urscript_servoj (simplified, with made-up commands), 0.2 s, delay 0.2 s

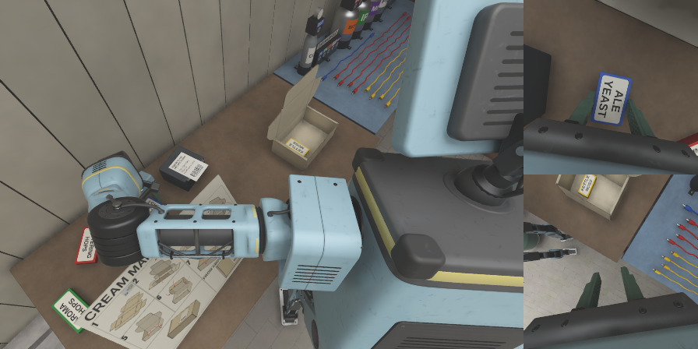R joints 121 25 -84 66 102 -96 -53, 598 -151 331, 1 19 -98, 99 11 3, 36. L joints 97 100 -110 76 109 -71 -146, 212 690 33, -13 -21 -97, -90 44 3, 54. Torso joints 457. Base. Camera -127 364 858, 52 -4 -86, 5 -100 7
right: servoj([2.1175, 0.4367, -1.4578, 1.1448, 1.7862, -1.6841, -0.9300])
right: rq_move(171)
left: servoj([1.6846, 1.7420, -1.9157, 1.3320, 1.9031, -1.2329, -2.5498])
left: rq_move(130)
set_torso([0.457])
set_base([0.000, 0.000, 0.0000])

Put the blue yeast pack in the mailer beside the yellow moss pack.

right: servoj([2.1039, 0.4336, -1.4625, 1.1380, 1.7844, -1.6776, -0.9358])
left: servoj([1.7800, 1.8085, -1.6740, 1.6278, 1.5408, -1.5859, -2.1471])
left: rq_move(135)
set_torso([0.460])
set_base([0.000, 0.000, 0.0001])
